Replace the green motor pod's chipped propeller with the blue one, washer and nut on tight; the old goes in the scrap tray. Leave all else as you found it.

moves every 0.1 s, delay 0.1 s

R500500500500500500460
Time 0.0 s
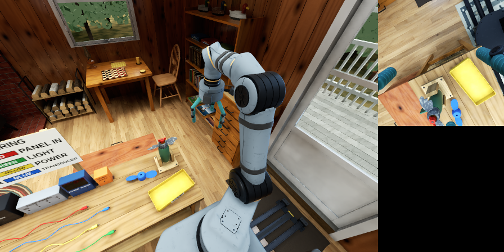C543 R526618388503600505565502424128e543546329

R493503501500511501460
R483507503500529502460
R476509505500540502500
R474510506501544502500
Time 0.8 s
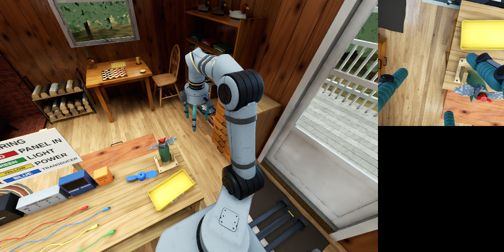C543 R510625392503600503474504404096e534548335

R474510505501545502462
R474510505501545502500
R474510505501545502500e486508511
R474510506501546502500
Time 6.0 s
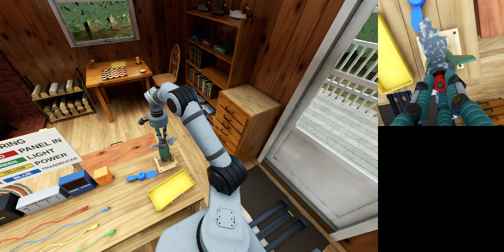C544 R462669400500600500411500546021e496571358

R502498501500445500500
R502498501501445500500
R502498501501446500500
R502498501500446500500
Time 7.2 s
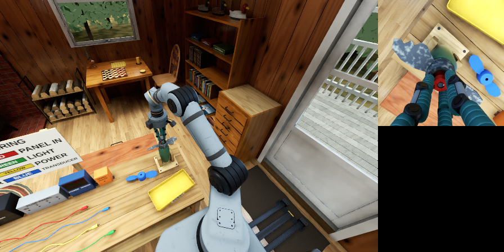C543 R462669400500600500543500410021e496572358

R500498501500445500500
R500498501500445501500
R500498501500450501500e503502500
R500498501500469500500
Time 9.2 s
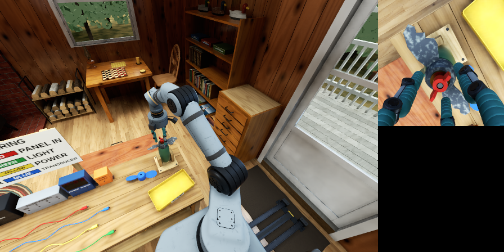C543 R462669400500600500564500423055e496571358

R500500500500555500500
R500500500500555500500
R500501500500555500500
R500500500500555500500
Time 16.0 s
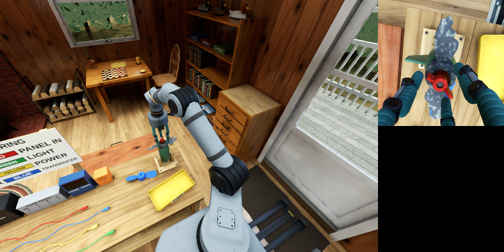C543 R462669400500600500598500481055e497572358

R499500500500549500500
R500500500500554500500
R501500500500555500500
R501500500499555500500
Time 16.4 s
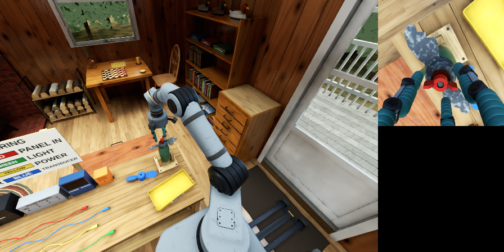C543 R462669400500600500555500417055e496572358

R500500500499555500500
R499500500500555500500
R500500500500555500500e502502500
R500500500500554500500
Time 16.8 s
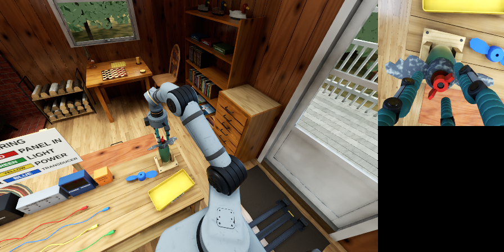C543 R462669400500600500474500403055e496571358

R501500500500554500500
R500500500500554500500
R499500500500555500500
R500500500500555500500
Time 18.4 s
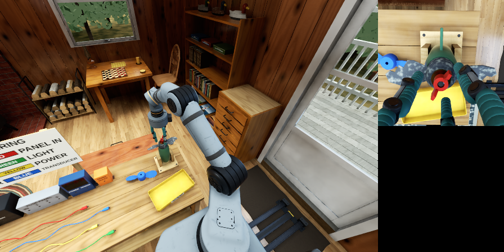C543 R462669400500600500544500590055e496571358

hold
hold
hold
R500500500500499500460
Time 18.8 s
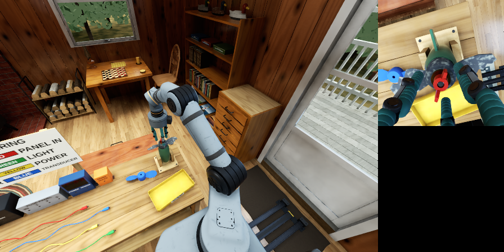C543 R462669400500600500560500580055e496571358

R499500500500498500460
R500500500500496500460
R500500500500494500500
R500500500500489500500
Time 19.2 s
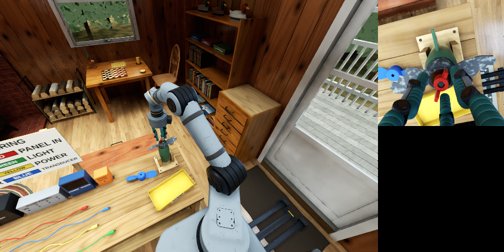C543 R462669400500600500556500583036e496571358

R500499500500481500500
R499499499500465500500
R499498499500452500500
R499498499500447500500
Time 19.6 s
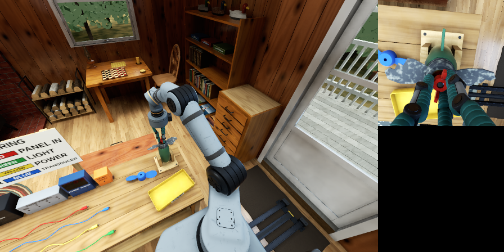C544 R462669400500600500528500596022e496571358

R500497499500445500492
R500497499500444500500
R500497499500445500500e503500498
R500496498500445500500
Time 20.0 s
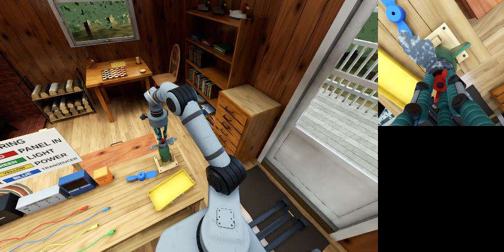C544 R462669400500600500440500580021e496571358

R500496498500445500500
R500496499500445500500
R501496499500445500500
R501496499500445501500
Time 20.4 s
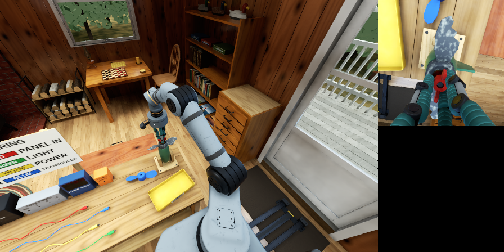C544 R462669400500600500402500519021e496571358

R501496499500445500500e503502499
R501496499500445500500
R501496499500445501500
R501496499500445500500
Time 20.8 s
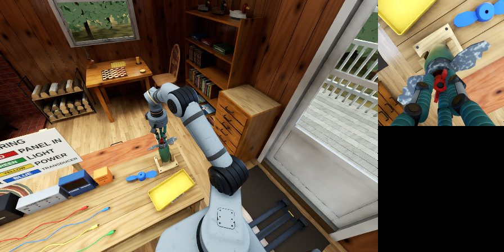C544 R461669400500600500427500432021e496572358

R501496499500445500500
R501496500500445500500
R501496500500445500500
R501496500500445500500
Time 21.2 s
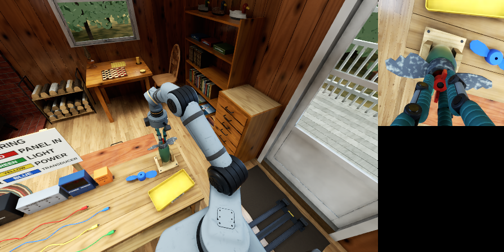C544 R462669400500600500502500400021e496572358

R500496500500445500500
R500496500500445501500
R500496500500445501500e504501499
R500496500500445500500
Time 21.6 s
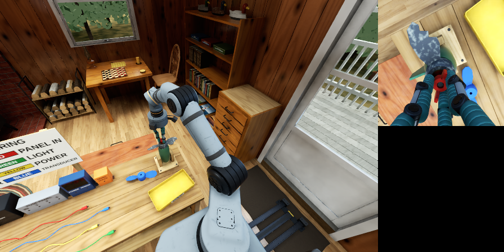C544 R462669400500600500575499434021e496571358

R500496500500449500500
R500496500500468501500
hold
hold
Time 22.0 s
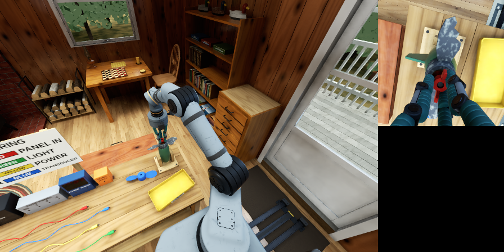C544 R462669400500600500599500487021e497572358

hold
R500497500500500500534
R500498500
hold
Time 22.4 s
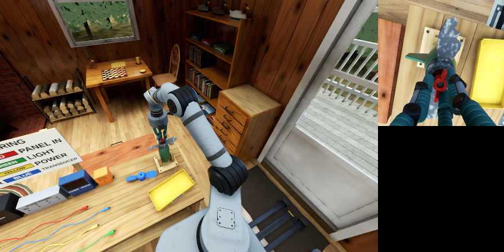C543 R462668400501600500599499489025e496572358

R500502499
hold
R500502499500502500500
R500501499500512500500
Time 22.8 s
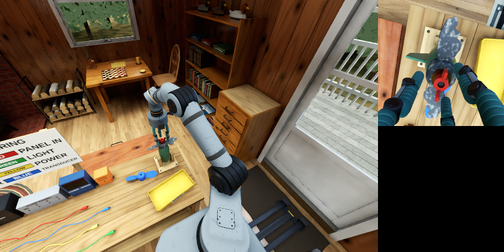C543 R462668400500600500599500488055e496572358

R501500500500524500500
R501500500500538500500
R500500500500549500500
R499500500500554500500
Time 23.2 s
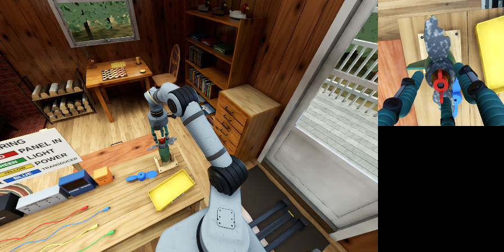C543 R462669401500600500589500455055e496572358

R500500500500555500500e501502500
R500500500500554500500
R501500500500554500500
R500500500500555500500
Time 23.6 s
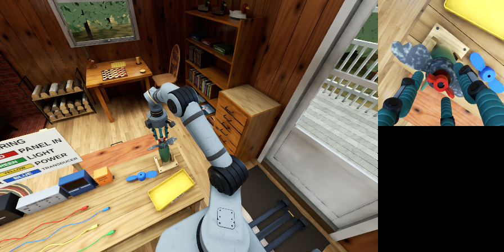C543 R461668401500600500517500401055e496572358

R499500499500555501500
R500500499500555501500
R501499500500555500500
R500499501500555500500e501502500
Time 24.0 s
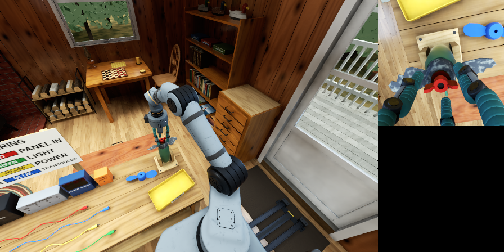C543 R462668400500600500438500422055e496571358

R500500501500555500500
R500501500500555500500
R500500499500555500500
R499500499500554500500
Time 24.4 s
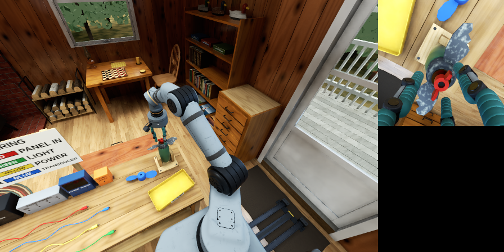C543 R462669400500600500400500495055e496572358

R500500500500554501500
R501500501500555501500
R501499501500555500500e502502500
R500500500500555500500
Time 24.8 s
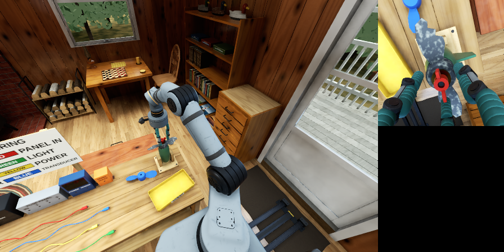C543 R462668401500600500429500570055e496571358

R500500500500554500500
R499500499500554500500
R499500500500555500500
R500500500500555500500
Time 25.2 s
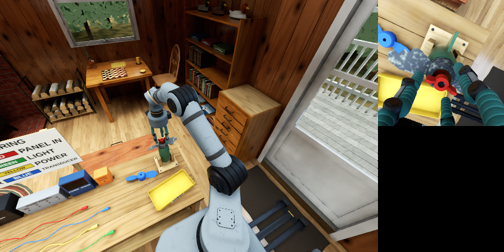C543 R461669400500600500504500600055e496571358

R501500500500551500500
R500500500500532500500
hold
hold
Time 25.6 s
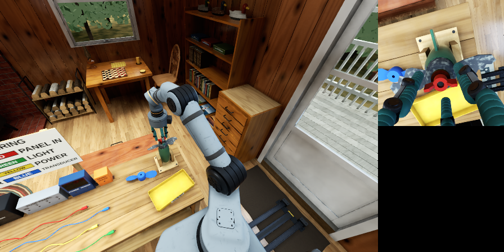C543 R462668401500600500560500580055e496571358

hold
R500500500500499500460
R500500500500498500460
R500500500500497500460
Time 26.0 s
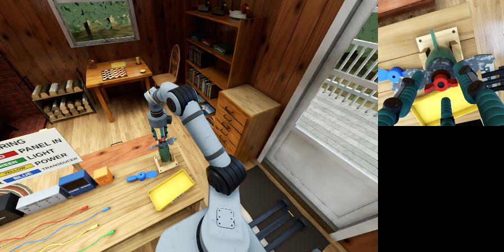C543 R462669400500600500559500580055e496571358

R500500500500495500463
R500500500500488500500
R500500500500480500500
R501500500500466500500
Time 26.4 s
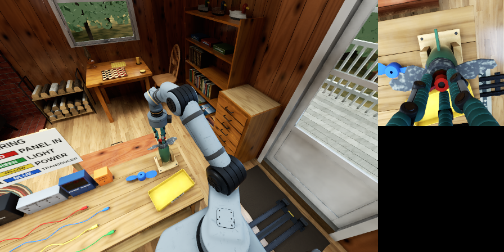C543 R461668401500600500547500588024e496571358

R501499499500453500500e502502500
R501498499500447500500
R501498500500447500491
R501497500500446500500
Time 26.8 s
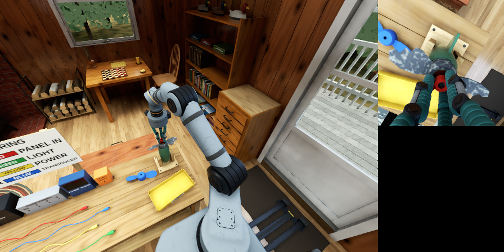C544 R461668400500600500479500598021e496571358

R501497500500446500500
R501497500500446500500
R501497500501447500500
R501497500501446500500
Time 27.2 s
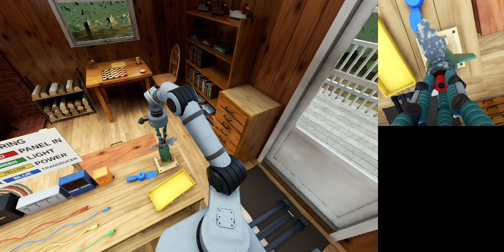C544 R462668400500600499420500560021e496571358

R500497500500446500500e501502500
R500497501500446500500
R500497501500446501500
R500497500500446500500
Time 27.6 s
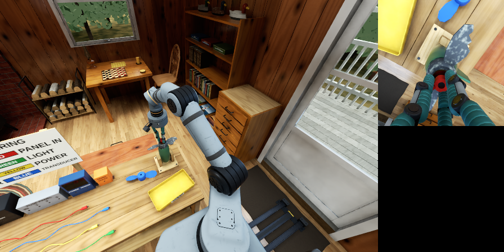C544 R462668400500600500402500483021e496572358

R500497500500446500500
R500497500500446501500
R499497500500446501500
R499497500500446500500
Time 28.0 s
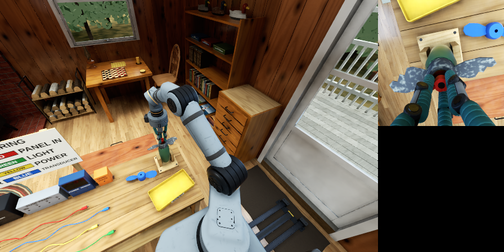C544 R462668400500600500455500411021e496571358

R499497500500447500500e502502499
R499497500500447500500
R499497499500446500500
R499497499500446500500
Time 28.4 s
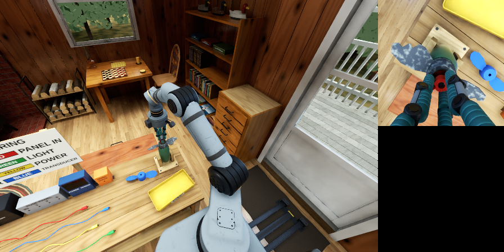C544 R462668400500600500533500406021e496572358

R499497499500449500500
R499497499500469501500
R500497499500489500500
hold
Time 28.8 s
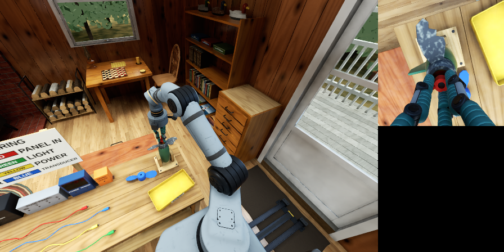C544 R462668400500600500580500440021e496572358

hold
R500498499500501500534
hold
R499499499
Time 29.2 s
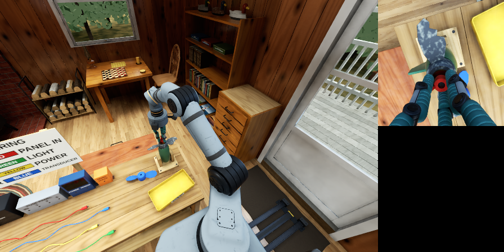C544 R462668401500600500580500440026e496572358

R500502499
R501503500
R501502500500502500500
R501500500500511500500
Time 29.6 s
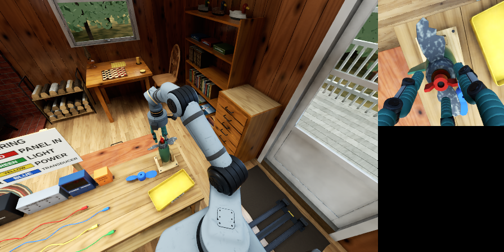C543 R462668400500600500580500440055e496572358

R500500500500523500500
R500500500500537500500
R500500500500547500500e501502500
R500500500500551500500
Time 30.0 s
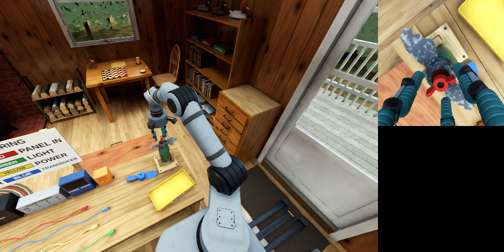C543 R462668400500600500547500412055e496571358

R500500499500552500500
R500500500500552501500
R500500500500553501500
R501500500500552500500
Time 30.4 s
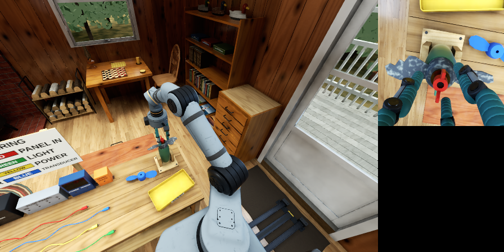C543 R462668400500600500470500405055e496572358

R500500500500552500500
R499500500500552500500e501503500
R500500500500552500500
R501500500500552500500
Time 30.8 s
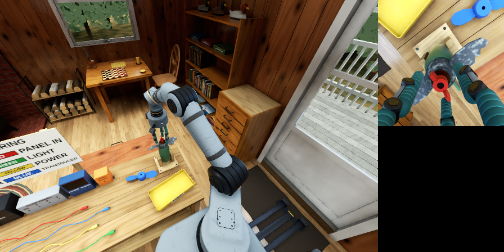C543 R462668400500600500411500455055e496572358

R500500500500552501500
R499500500500552501500
R500500500500552500500
R500500500500551500500
